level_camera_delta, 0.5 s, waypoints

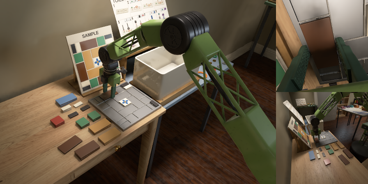R -67 869 1087, -1 100 0, 70 0 -71, 51. Base. Camera 890, 6 61 79, 100 -10 0

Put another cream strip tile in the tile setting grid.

R486479491500487500500 B500500500
